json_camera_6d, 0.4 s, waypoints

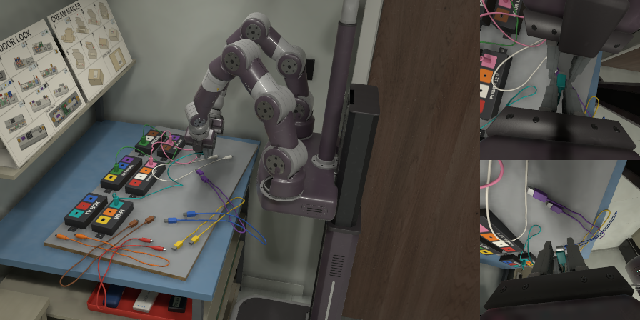R -124 -28 1879, -16 99 -2, 98 16 -13, 29. L -130 -23 1844, 3 55 84, 98 16 -14, 15. Base. Camera 1074, 6 -86 -51
{"right": {"position": [-0.124, -0.028, 1.879], "rotation": [0.129, 0.042, 0.991, 0.978, 0.159, -0.134], "gripper": 0.029}, "left": {"position": [-0.130, -0.023, 1.844], "rotation": [0.204, -0.824, 0.529, 0.979, 0.155, -0.136], "gripper": 0.015}, "base": [0.000, 0.000, 0.000]}

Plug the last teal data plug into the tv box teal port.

{"right": {"position": [-0.115, -0.072, 1.899], "rotation": [0.261, 0.022, 0.965, 0.939, 0.226, -0.259], "gripper": 0.029}, "left": {"position": [-0.132, -0.022, 1.842], "rotation": [0.214, -0.818, 0.534, 0.976, 0.163, -0.142], "gripper": 0.010}, "base": [0.000, 0.000, 0.000]}
